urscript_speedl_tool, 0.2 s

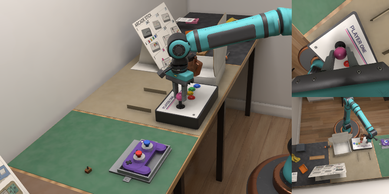R 83 724 1255, 0 100 0, -69 0 73, 33. Base. Camera 1680, -4 49 87, 100 8 0

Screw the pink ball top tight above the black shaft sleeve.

speedl(in_tool([0.000, 0.004, 0.000, 0.00, -0.01, 0.02]), a=5)
rq_move(117)
set_base([0.000, 0.000, 0.00])
